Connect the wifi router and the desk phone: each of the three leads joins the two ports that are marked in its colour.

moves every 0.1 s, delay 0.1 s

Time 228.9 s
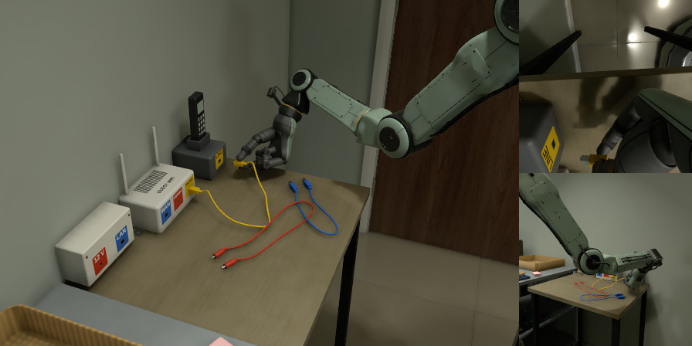C532 R490694572417519448529595488000t518543649i522568650m508554576r487551567e582651531

R494508511t503517495i503483494
R496505505t503519494i503481493
Rt503517495i503483494
Rt503510497i502489496
hold
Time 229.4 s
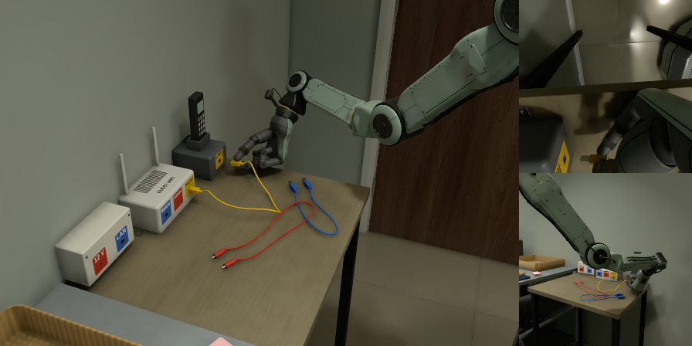C532 R488697576416518448529595487000t518543649i522568651m508554576r487551567e578646536

R499500500
R496500502497503498500t502511497
R492500503495506497500
R491500503
R491500503499501499500
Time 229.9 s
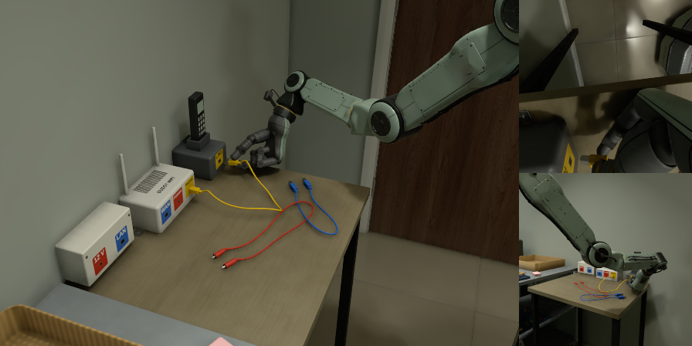C532 R486697577414518452530593482000t518542649i522568650m508554576r487551567e577645537

R493500503
R495500502
R496499502
R497500502
R497500501
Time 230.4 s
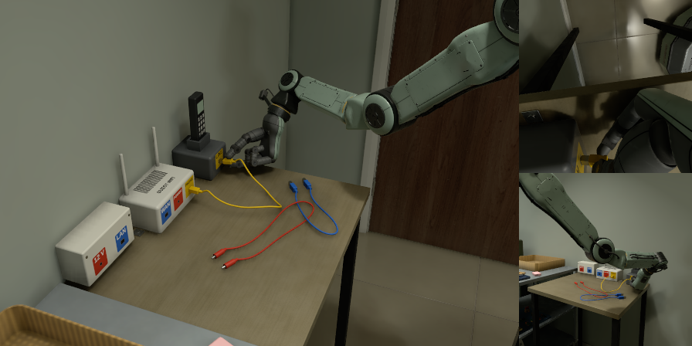C532 R482697579414519452531593481000t518542649i522568650m508554576r487551567e574641540

R498500501
R498501501
R497502501501500500500t503513496i502487496
R496502501502500499500t504515495i503485495
R496501502502500499500t505517495i503483494
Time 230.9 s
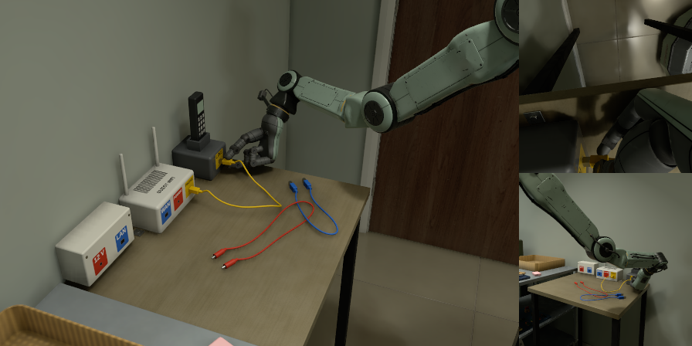C532 R482698579414519452531593482000t517543648i522568651m508554576r487551567e573640541

R495501501502500500500t505518494i503480492
R495501501502500500500t506519494i503478491
Rt506520494i503477491
Rt507520494
hold
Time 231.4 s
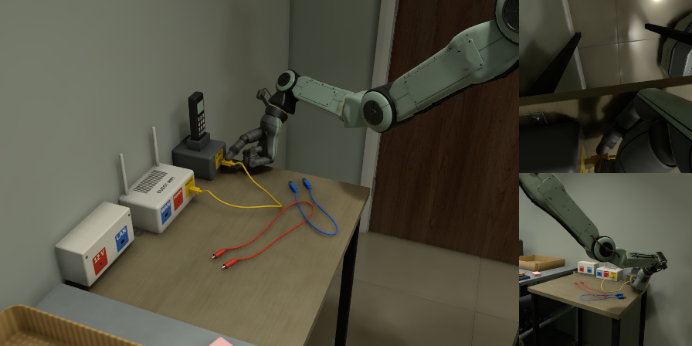C532 R481698580415521452532593484000t515545648i522568651m508554576r487551567e573640541

R496500499
hold
R495500499499500500500
hold
R495500500499500501500t509519494
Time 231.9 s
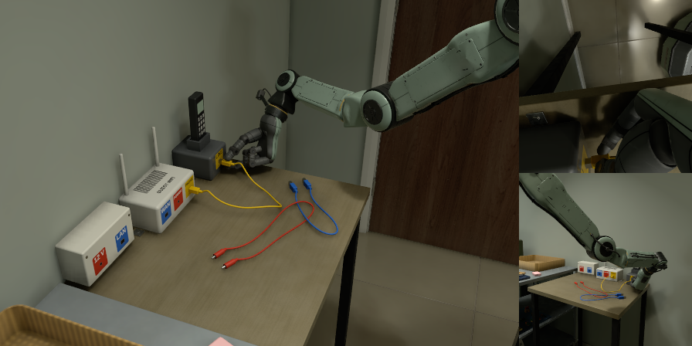C532 R481698579415521452532593484000t515545648i521569651m508554576r487551567e572640541

R494500499498500501500
hold
R496499499499500500500
hold
hold
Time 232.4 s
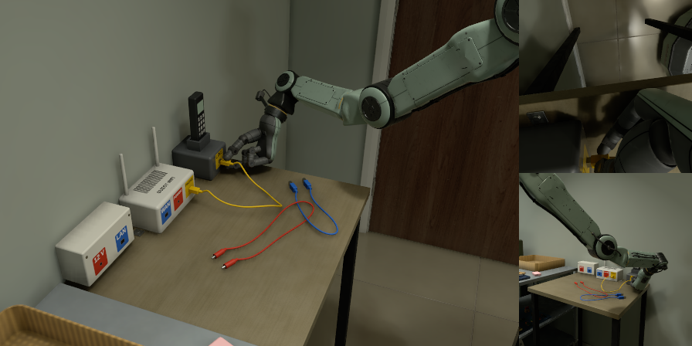C532 R480698579415519451531593481000t516545648i521569651m508554576r487551567e572638542

R496500500
hold
hold
Rt510524491i505472488
R495499500t511535484i508461480r500500501
R494499500t511537482i508459478
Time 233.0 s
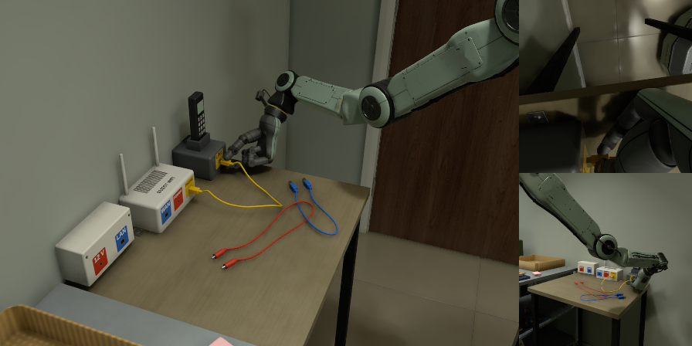C532 R480698579415519451531593481000t516545648i522569651m508554576r487551567e572638542

R492499500i508458477
R491499500t512536483r500500499
R491498500
R489498499
R488498499i509459478
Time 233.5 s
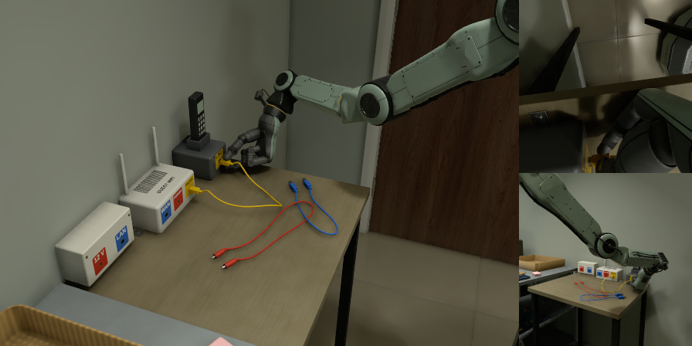C532 R480698580415519451532593481000t515546647i522569651m508554576r487551567e571637543

R487498499t509536482
R486498499
R486498499
R488498498
hold
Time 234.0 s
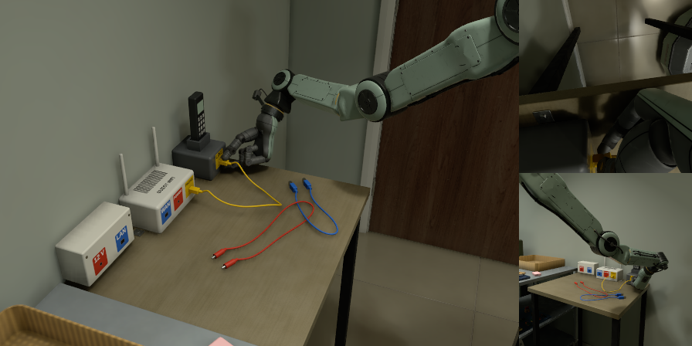C532 R478698580415519451532593481000t513548647i521570651m508554576r487551567e569635544

hold
R493499497t505518493i504477491
R496500497t501500500i500499500
R498500497t500499500i500501500
R499500497500500501500
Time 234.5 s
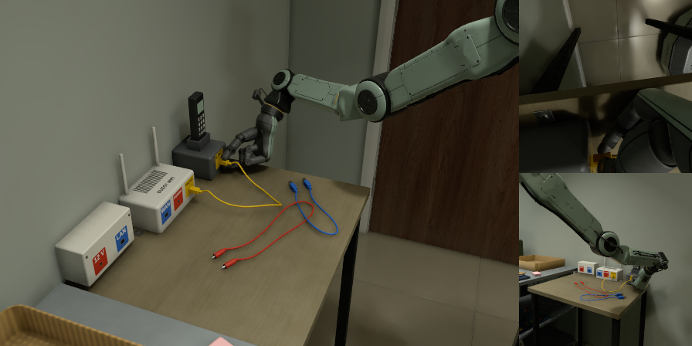C532 R478698580415519452532593481000t513547647i521571651m508554576r487551567e570635544

R501501498t500500499
R502501499t500499500i500500499
R504500500t500496500i499504499m500500501r500500501
R508499502t504491501i499508499m500500502r500498506
R512497504t506490501i499507499m500499508r500497508
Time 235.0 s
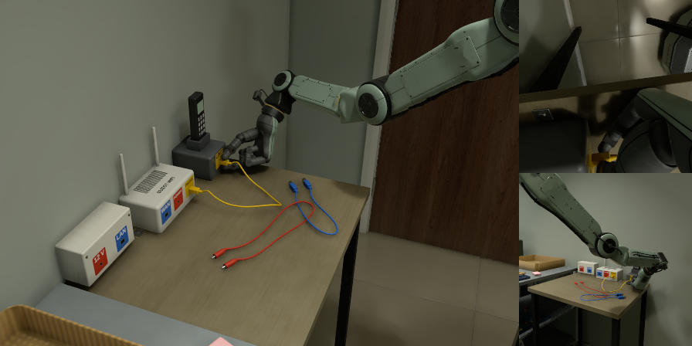C532 R478698580415519451531593481000t513544647i521572651m508554576r487551567e571637543

R514495505t505494502i500502500m500499505r500497508
R516492504m500499509r500499506
R518490502i500498500r500500504
R517489501t501501500i500498500m500500506r500500503
R514489499r500500502
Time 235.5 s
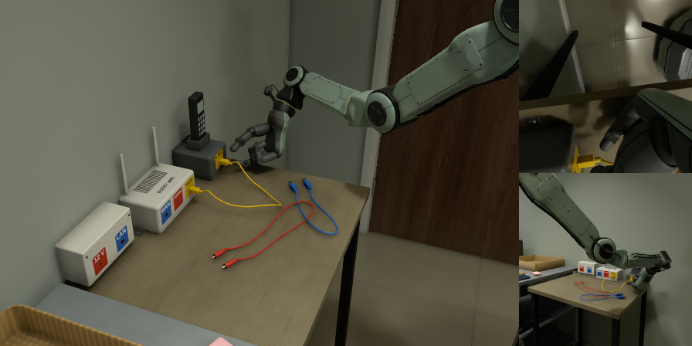C532 R486695582414519452531593481011t518535649i521578650m508552585r487548577e577642541

R509487491501499501500
R505486483502497502500
R501488480505494504500
R499492482509491506500
R499495484511489507500
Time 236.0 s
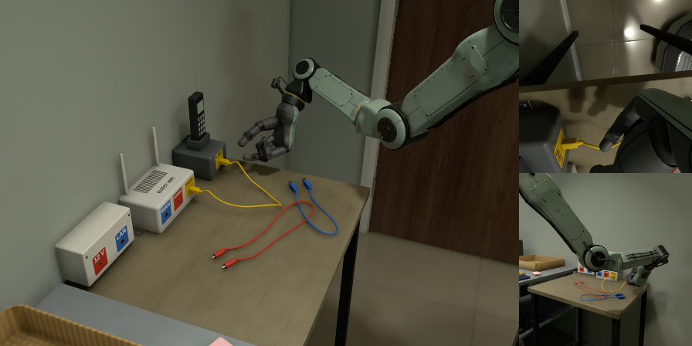C532 R492688577415519450530594485010t519536649i521577650m508552589r487548580e581649534

R499496486511489508500
R498497487511489508500
R498497486511488507500
R498497485511488507500
R498497484511489507500
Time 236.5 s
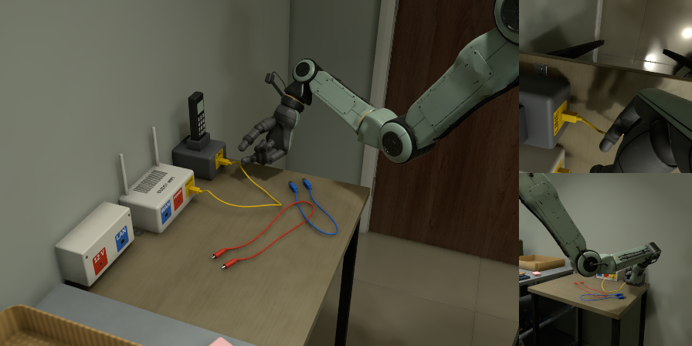C532 R491685567426521436516598513010t519536649i521577650m508552589r487548580e583653528

R498497483511489507500
R498497483511489507500
R498498483511489507500
R497498483512489508500
R497499482511489507500
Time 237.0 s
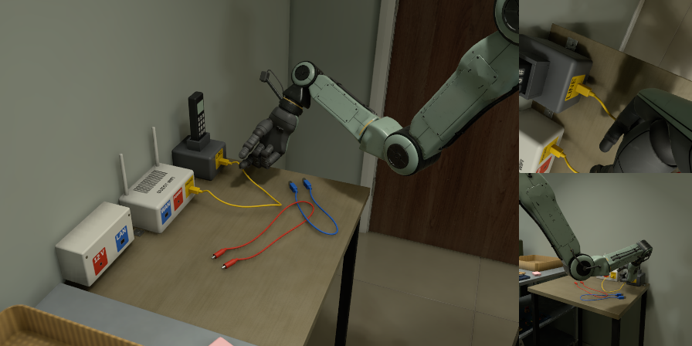C532 R491684558438527427498593536010t519536649i521577650m508552589r487548580e585657521

R497499481511489507500
R498499483510490506500
R498499485509491505500
R498499488507493505500
R499500491505495504500
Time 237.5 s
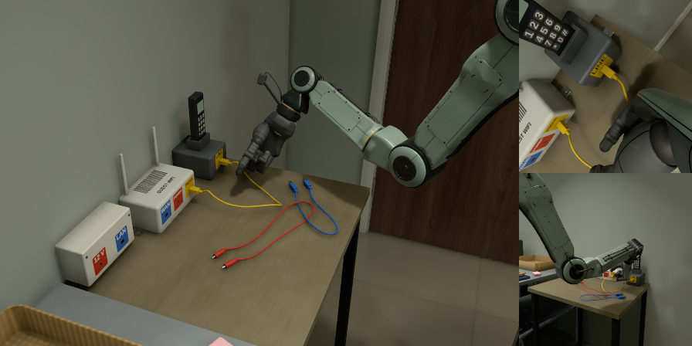C532 R490684549448535422480584551010t519536649i521577650m508552589r487548580e587660515

R500500495502497502500
hold
R500500500500500500500
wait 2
Rt500495501i499507501
Rt500480503i499523503
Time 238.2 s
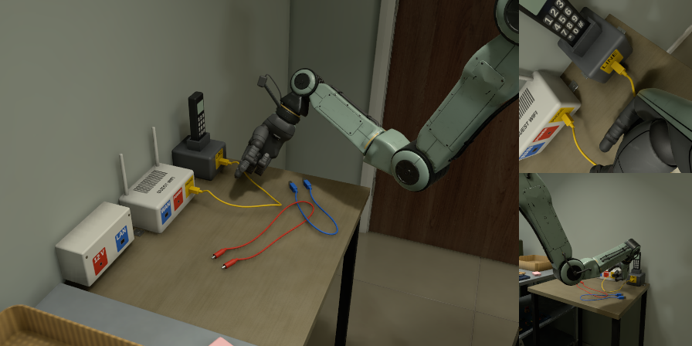C532 R490684546452538421473579554010t519536649i521577650m508552589r487548580e587661513

Rt500464502i499537501
Rt501462499i500536498
Rt500470496i500525495m500500501
hold
hold
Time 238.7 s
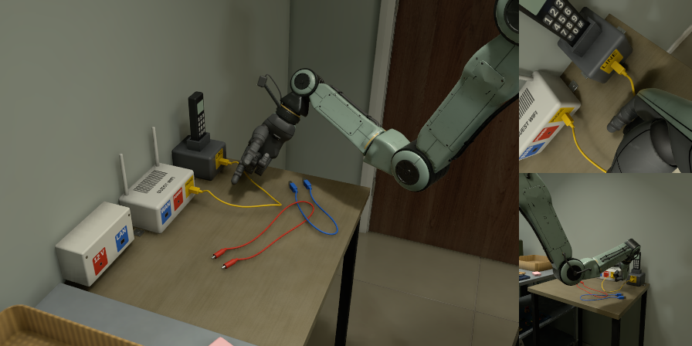C532 R490684546452538421473580554072t520494650i520619650m508552589r487548580e587661513

hold
hold
hold
R499500497502498501500t500507501i500493501
R498500493504495502500t500511501i500489501
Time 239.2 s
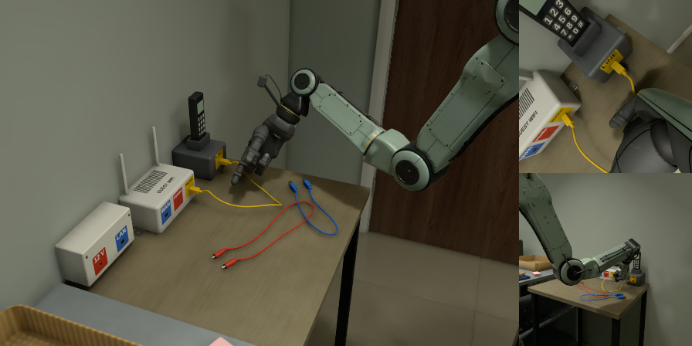C532 R490684546452538421473579554082t519487648i519624649m508552590r487548580e587661513

R498500490506494504500t500513501i500487501
R498500487508493505500t500511500i500489500
R498500485509491505500t500511500i500490500
R498500483510490505500t500510499i500490497
R497502482510490506500t500510494i500490491
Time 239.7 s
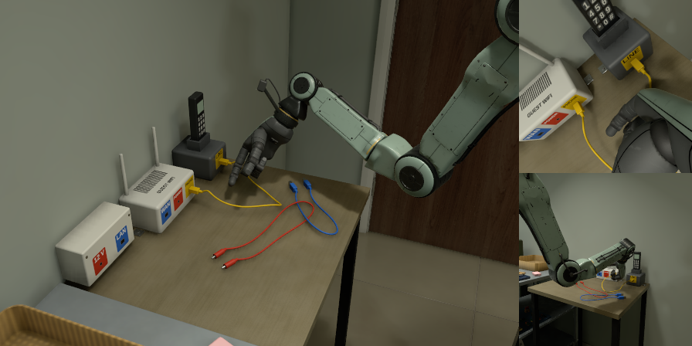C532 R489684539460546421459568560053t519506649i520605650m508552590r487548580e589662510

R497501482510490507500t501511487i501490486
R498501483510490506500t502510483i502491484
R498502483510491506500i502491489
R498502483510491506500t502506492i502491495
R498503482510490506500t501507496i502490499
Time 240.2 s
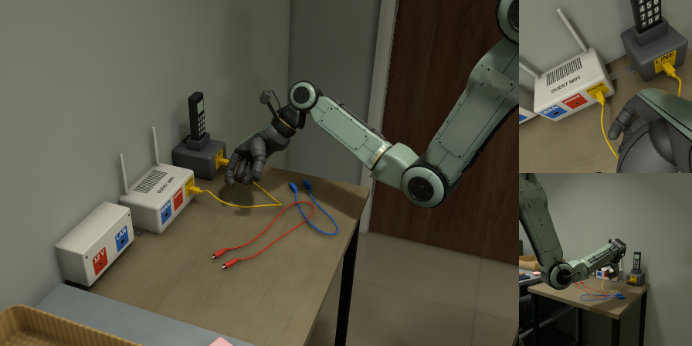C532 R488686529469557424440550562030t522521631i522588631m508552590r487548580e591664504

R497503483510490506500t501510498i501495500
R498503483510490506500t500508499i500495500
R498503484510490506500t500506500i500496500
R498503484511490506500t500501500
R498504484511490506500t500501500
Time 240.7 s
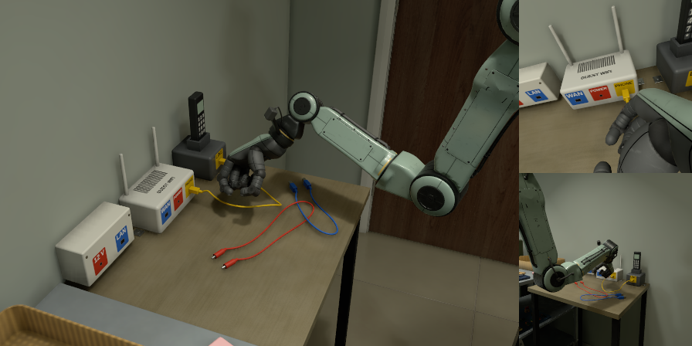C532 R487688520476569432424530557013t522533629i523578630m508552590r487548580e595666498

R498505485510490506500t500502500
R499504486510491506500t500500499i500498500
R499504486510491506500t500505498i501493498m500500497r500501498
R499505486510490506500t500501500i500499500m499500500r500501500
R498505486510490506500t500501501i500502500r500500501
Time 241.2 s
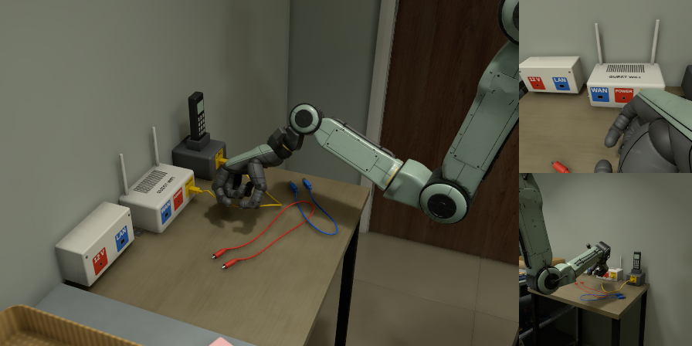C532 R486691513480579443412510546008t522536627i524573629m508553588r487549579e598667494

R499507485510491506500i499504501
R499509484509492505500
R498512483507494504500
R498515483504496503500
R499515488
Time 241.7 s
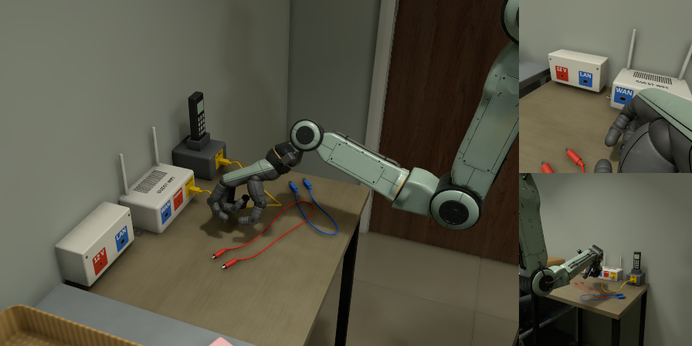C532 R485697504480586454405495532010t522535629i523577630m507552590r487548580e602668490

R500512494
R500507498
hold
hold
hold
R496502495
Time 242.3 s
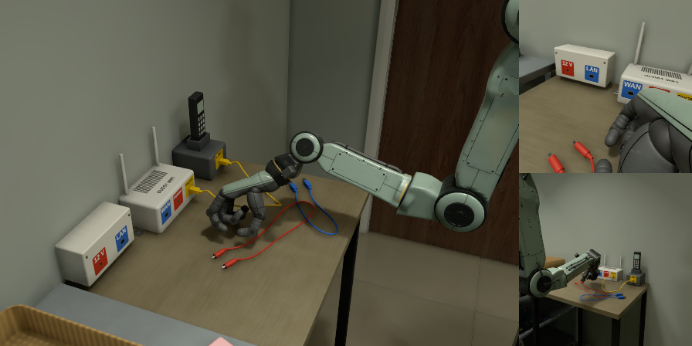C532 R485701502480586454405494531010t522535629i523577630m507552590r487548580e604668489

R491505489501499500500
R488509486
R488511487
R491512489
R494511492
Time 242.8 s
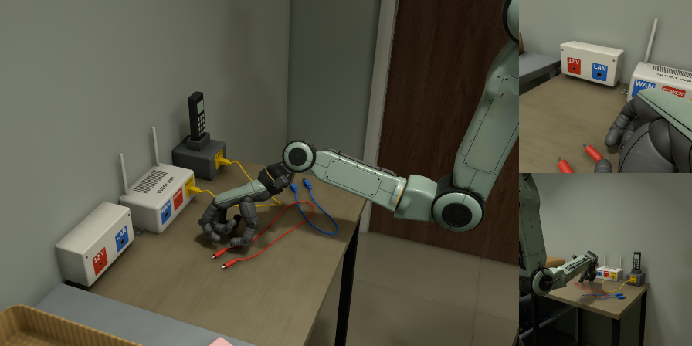C532 R481704497480587454405494530010t522535629i523577630m507552590r487548580e602668489

R496509496500500501500
R498507498
R499504499
R500502499
hold
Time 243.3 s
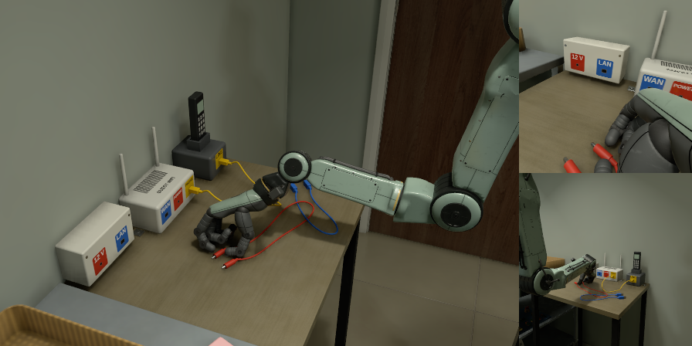C532 R478709494480587454405493530010t523536628i523577630m507552590r487548580e601668488

hold
Rt499503500i500497500
Rt500505500i501495500
hold
Ri501495500
Rt499501501i500495500
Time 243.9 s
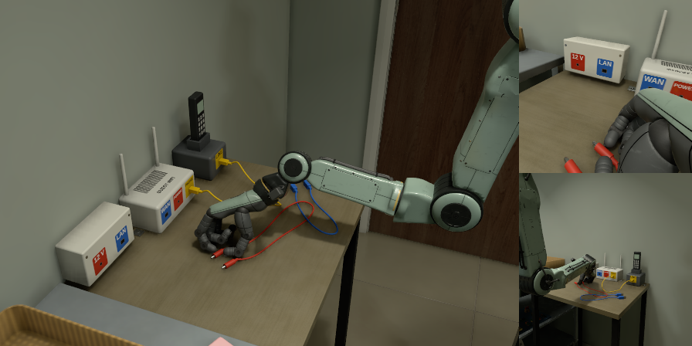C532 R478709494480587454405494530004t523540628i524573630m507552590r487548580e601668488

Ri500495500
Rt499502501i500495500
Rt500502499i501497498m500500499r500500499
Rt501510494i502490493m501500497r500500497
Rt502518490i504484489m501500496r500500496
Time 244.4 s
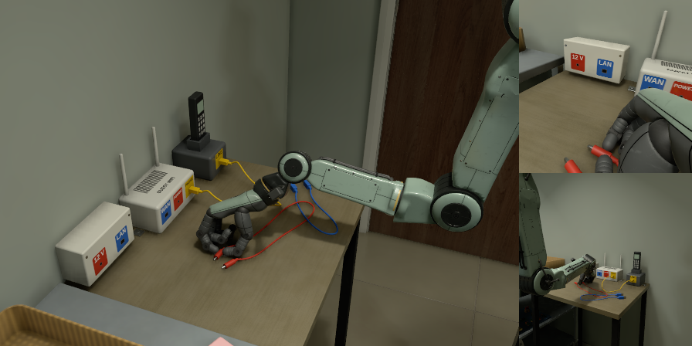C532 R478709494480587454405493530000t523541629i524568631m507552589r487548580e601668488

Rm500500496
R500500500t501515493i503486492m500500496r500500496
Rt502517492i504484491m500500496
R500500500t501513494i502487493m500500496r500500497
R500498500t501509496i502490495m500500496r500501497
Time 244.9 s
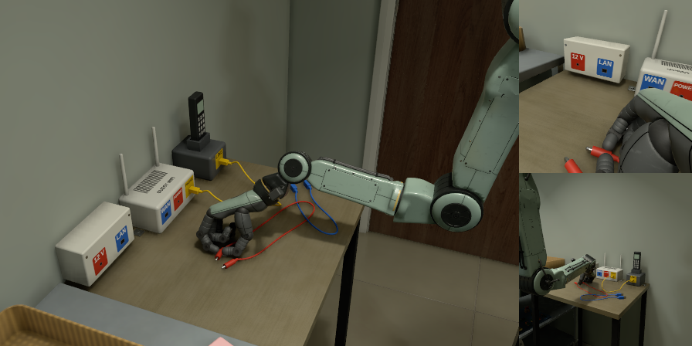C532 R478709494480587454405494530000t523543628i525567630m508552583r487549574e601668488

R500496500t501508496i502491495m500500496r500501497
R500493500m500500496r500501497
R500489500r500501497
R500487500m500501498r500501497
R499486500
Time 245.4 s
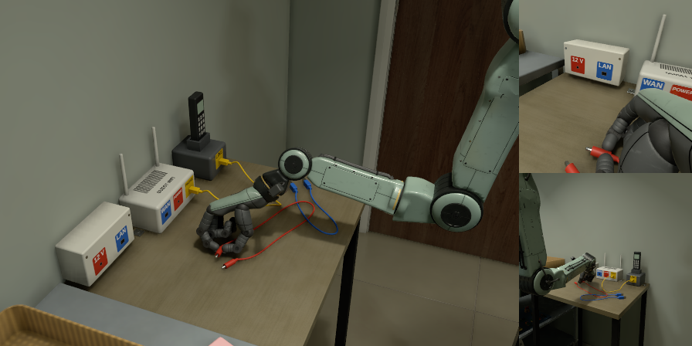C532 R478706494480587454405494530000t523543628i525567630m508553577r487550570e601668488

R500489500m500501499r500502499
R500494500
hold
hold
hold
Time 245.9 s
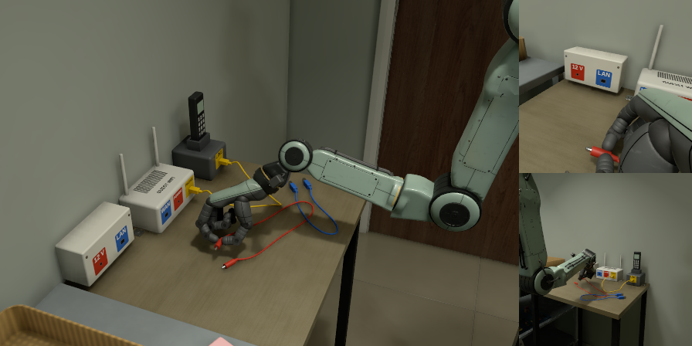C532 R478701494480587454405494530000t523543628i525567630m508554576r487552568e601668489

R497495498499502499500
R494491496497504498500
R493491496496507498500
R493494496495510497500
R493496496494513496500t502509496
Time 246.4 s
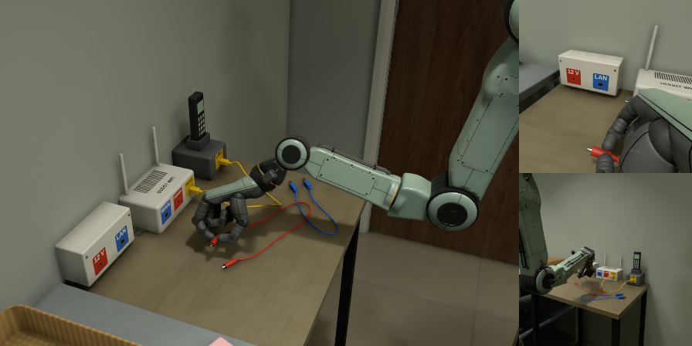C532 R476698492478585452408498538000t523543628i525567630m508554576r487552568e599668489

R492496495493515496500t502511494i502489493
R491496494492515496500t502514493i503487492
R490497493492515496500t502516492i503485491
R490498493493515495500t502518490i501483489
R489498493493515495500t504520488i497481487
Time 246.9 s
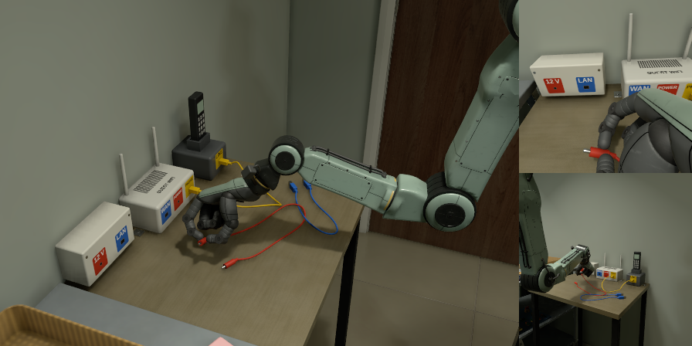C532 R471696489471580448420510559000t522543628i531566631m508554576r487552568e597667488

R488497492492515496500
R487498492492515496500t505521488i503479487
R487499492493515495500
R486499491493515495500
R486499491492515495500
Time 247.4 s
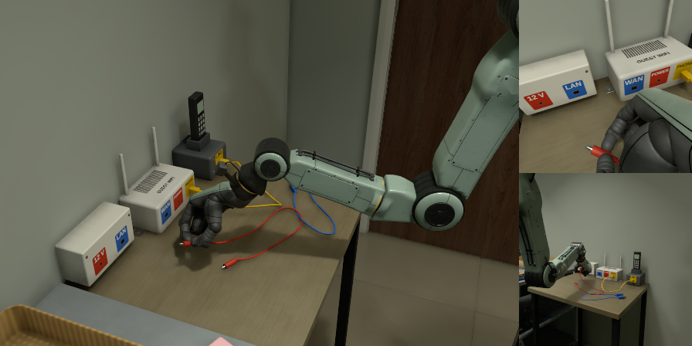C532 R463695485462575446445528578000t522543628i525567632m508554576r487552568e590666486

R486498491492515496500t504520488i503481487r500500499
R486499490493515495500t505521488
R486500491493514495500t505522487i504480486
R485500491492514496500
R485501491492515495500
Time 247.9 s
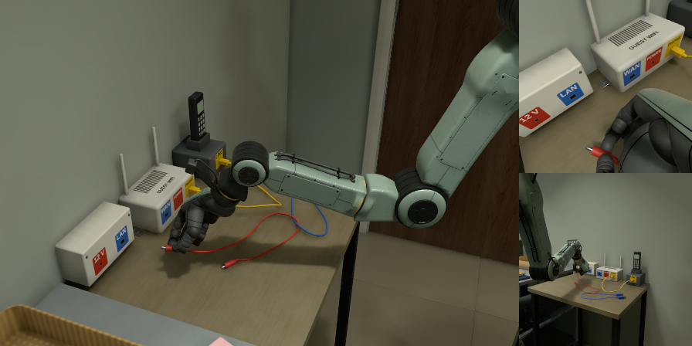C532 R455695480453571447471544585000t522543629i525566631m508554576r487552567e579662484

R485500490492515495500t505520489i504482488
R486500491493515495500t505522487i504480486
R486501491493515495500
R485501492492515496500i504480486
R486501492492515496500
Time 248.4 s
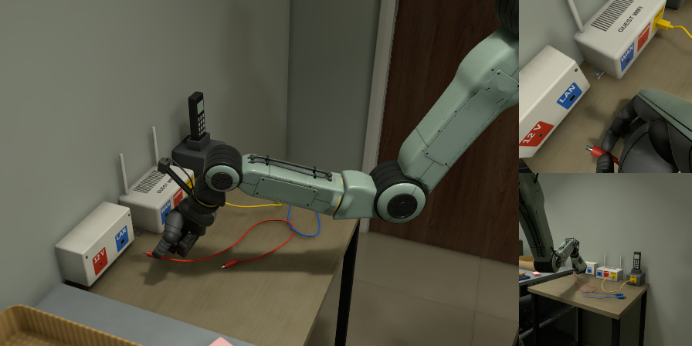C532 R446695475444567452500558581000t522543629i525566632m508554576r487552567e567657481

R487502492493514495500
R486502492493514495500
R484503493493513496500t505520489i504482488
R481505492495509497500t505518490i503483489
R478507493497506498500t505520489i504482488
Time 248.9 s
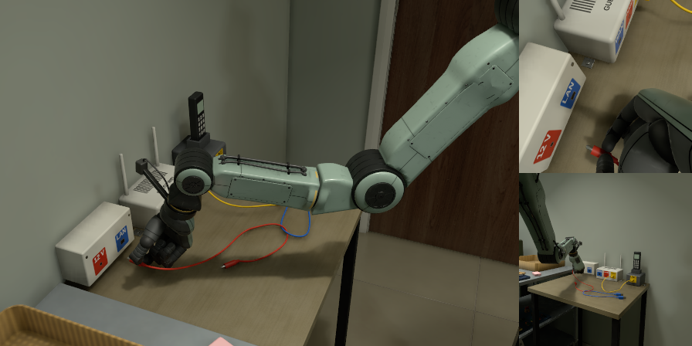C532 R437697471437566458525568569000t522543629i525566631m508554576r487552567e555649478

R481507496t505522487i505480487
R487507499
R494504500
Ri505480486
Rt505520488i504482487
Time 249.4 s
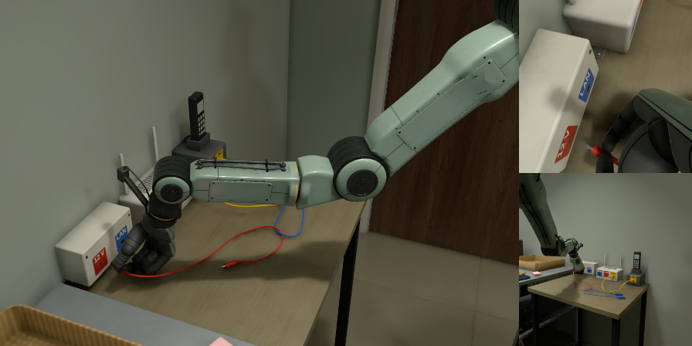C532 R430700469437566459529569567000t523543629i525566632m508554576r487552567e546641477

Rt504516491i503485491m500501499
R499500501500499500500t504512494i502489494m500501498r500501499
R496500503499494499500t503510494i501490494m500501499r500500499
R492500506499489498500
R491499506499491498500i502491494m500499501r500499501
R491499505t503512494i502490494
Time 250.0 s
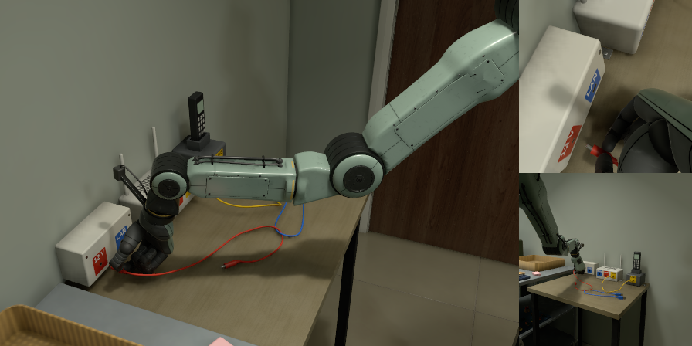C532 R429700470440566455525569568000t523543629i525566632m508555574r487553566e544639479

R493500503t503511495i502491495
R495500502t502511495
R496499501
R496499502
R497500502
